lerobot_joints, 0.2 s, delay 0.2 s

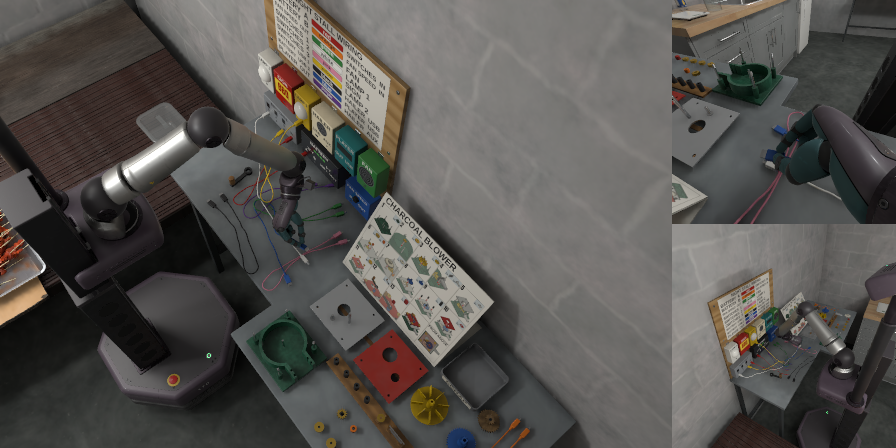R joints 19 61 4 82 131 -75 21, 462 -292 85, 8 -61 -79, -99 -12 0, 0, tips 15 38 123, 17 53 123, 6 45 63, -10 43 56, -22 42 51. Torso joints 754. Base. Camera 27 -1000 1634, 32 39 -87, 79 -61 1
{"j1.pos": 18.9, "j2.pos": 60.8, "j3.pos": 4.4, "j4.pos": 82.4, "j5.pos": 130.9, "j6.pos": -75.0, "j7.pos": 20.7, "grip.pos": 0, "thumb_x.pos": 15.3, "thumb_y.pos": 37.6, "thumb_z.pos": 122.6, "index_x.pos": 16.7, "index_y.pos": 53.0, "index_z.pos": 123.4, "middle_x.pos": 6.4, "middle_y.pos": 45.3, "middle_z.pos": 62.9, "ring_x.pos": -9.9, "ring_y.pos": 43.0, "ring_z.pos": 55.7, "little_x.pos": -21.9, "little_y.pos": 41.8, "little_z.pos": 50.7, "t1.pos": 753.9, "forward.pos": 0.0, "left.pos": 0.0, "turn_left.pos": 0.0}

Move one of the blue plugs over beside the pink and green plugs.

{"j1.pos": 13.1, "j2.pos": 53.6, "j3.pos": 4.6, "j4.pos": 89.6, "j5.pos": 122.8, "j6.pos": -69.8, "j7.pos": 15.9, "grip.pos": 0, "thumb_x.pos": 15.4, "thumb_y.pos": 41.1, "thumb_z.pos": 121.6, "index_x.pos": 16.6, "index_y.pos": 49.9, "index_z.pos": 122.2, "middle_x.pos": 6.3, "middle_y.pos": 45.3, "middle_z.pos": 62.8, "ring_x.pos": -10.0, "ring_y.pos": 42.6, "ring_z.pos": 55.8, "little_x.pos": -21.4, "little_y.pos": 41.6, "little_z.pos": 50.9, "t1.pos": 753.7, "forward.pos": 0.0, "left.pos": 0.0, "turn_left.pos": 0.0}
